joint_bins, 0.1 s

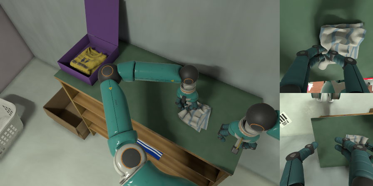R joints 145 53 -70 115 117 -94 2, 375 -15 1000, 9 5 -99, -8 100 4, 44, tips 0 -31 146, 12 30 147, -12 30 147. L joints 121 84 -75 117 -73 86 -24, 465 211 877, 1 -9 -100, 8 -99 9, 0, tips 0 4 142, 12 -7 145, -12 -6 145. Torso joints 324. Base. Camera -26 42 1758, 41 37 -83, 61 -79 -6

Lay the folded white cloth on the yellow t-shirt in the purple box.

128 128 128 128 128 128 128 90 128 128 128 128 128 128 128 128 128 126 129 129 128 129 125 127 0 128 128 128 128 128 128 128 128 128 128 128 128 128
